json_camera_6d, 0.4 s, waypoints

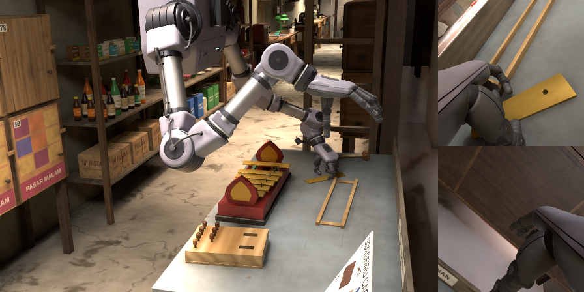R 301 -48 1144, 37 91 17, 91 -32 -25, 96, tips 15 -12 123, 26 105 124, 5 106 125, -16 106 122, -40 102 103. L 433 129 2054, 3 96 28, -57 -22 80, 27, tips 15 -18 108, 23 -75 110, 5 -44 74, -11 -40 66, -27 -38 60. Base. Camera 728, -3 -96 -29
{"right": {"position": [0.301, -0.048, 1.144], "rotation": [0.179, -0.245, 0.953, 0.912, -0.323, -0.254], "gripper": 0.096, "thumb": [0.015, -0.012, 0.123], "index": [0.026, 0.105, 0.124], "middle": [0.005, 0.106, 0.125], "ring": [-0.016, 0.106, 0.122], "little": [-0.040, 0.102, 0.103]}, "left": {"position": [0.433, 0.129, 2.054], "rotation": [-0.825, 0.185, -0.535, -0.565, -0.218, 0.796], "gripper": 0.027, "thumb": [0.015, -0.018, 0.108], "index": [0.023, -0.075, 0.110], "middle": [0.005, -0.044, 0.074], "ring": [-0.011, -0.040, 0.066], "little": [-0.027, -0.038, 0.060]}, "base": [0.000, 0.000, 0.000]}

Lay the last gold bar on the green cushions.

{"right": {"position": [0.301, -0.048, 1.144], "rotation": [0.179, -0.246, 0.953, 0.912, -0.323, -0.254], "gripper": 0.096, "thumb": [0.015, -0.012, 0.123], "index": [0.026, 0.105, 0.124], "middle": [0.005, 0.106, 0.125], "ring": [-0.016, 0.106, 0.122], "little": [-0.040, 0.102, 0.103]}, "left": {"position": [0.433, 0.133, 2.055], "rotation": [-0.824, 0.186, -0.534, -0.565, -0.220, 0.795], "gripper": 0.025, "thumb": [0.015, -0.021, 0.108], "index": [0.023, -0.073, 0.110], "middle": [0.005, -0.044, 0.075], "ring": [-0.011, -0.040, 0.067], "little": [-0.027, -0.038, 0.060]}, "base": [0.000, 0.000, 0.000]}
